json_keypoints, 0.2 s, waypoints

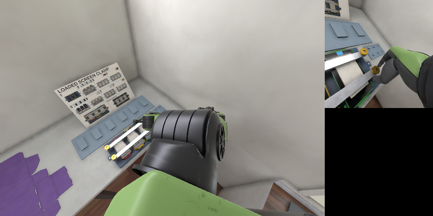R 270 -428 68, -1 1 -100, 9 -100 -1, 21, tips 15 22 125, 15 72 126, 7 44 74, -10 40 66. Base. Head -68 53. Camera 78 -70 769, 23 -56 -79, -93 -37 0
{"arm": {"points": [271.2, -429.0, 187.5, 268.2, -407.6, 67.8, 271.8, -448.0, 67.3], "thumb": [14.8, 22.0, 124.7], "index": [15.0, 71.5, 125.6], "middle": [6.5, 43.6, 74.1], "ring": [-10.0, 40.2, 65.8]}, "base": [0.0, 0.0, 0.000], "head": [-1.191, 0.918]}

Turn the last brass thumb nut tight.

{"arm": {"points": [271.0, -428.8, 206.5, 267.9, -407.3, 86.8, 271.5, -447.5, 86.2], "thumb": [14.7, 22.0, 124.7], "index": [14.8, 71.4, 125.8], "middle": [6.5, 43.8, 74.0], "ring": [-10.1, 40.2, 65.9]}, "head": [-1.188, 0.918]}
